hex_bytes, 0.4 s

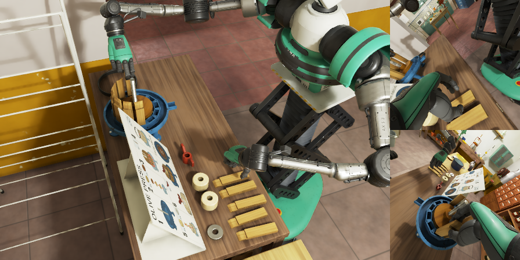R -218 816 1006, 0 100 -1, 33 -1 -94, 10, tips 15 34 124, 24 59 126, 7 59 125, -10 42 56, -22 42 51. L 171 969 705, -1 100 -1, 33 0 -95, 35, tips 15 -22 124, 24 -72 126, 6 -72 125, -10 -40 66, -22 -39 59. Base. Camera 1018, 2 74 67, 100 -2 0

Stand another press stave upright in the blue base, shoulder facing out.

7FD80580380080080EFFF8008008008008008008008008008008008008008008007FE7FC82F81581581DA3F800800800800800800800800800800800800800800800800800800
